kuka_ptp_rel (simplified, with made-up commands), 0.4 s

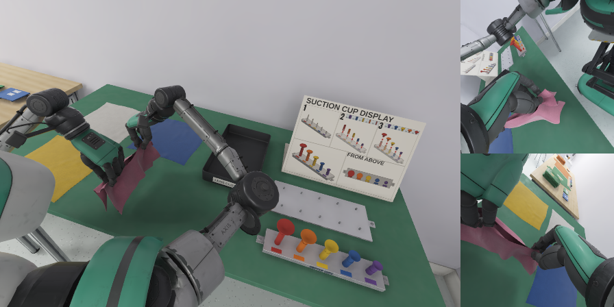R joints 94 46 -62 98 98 -77 -19, 539 -97 133, -1 0 -100, 34 94 0, 0, tips 17 44 122, 22 56 127, 5 52 124, -13 47 122, -27 49 109. L joints 79 18 -46 108 94 -98 -27, 389 -44 138, 0 0 -100, 35 94 0, 0, tips 18 -47 123, 20 -61 125, 3 -44 124, -13 -47 122, -27 -50 110. Torso joints 162. Base. Camera -13 -300 619, 74 -11 -67, -4 -99 11

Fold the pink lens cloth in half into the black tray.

R: PTP_REL {A1 -0.33, A2 0.17, A3 0.05, A4 -0.70, A5 0.27, A6 0.08, A7 -0.89}
L: PTP_REL {A1 0.31, A2 -0.67, A3 -0.51, A4 -1.14, A5 -0.33, A6 0.04, A7 -0.30}
SET_base({forward 11.4, left -14.5, turn_left 0.02})
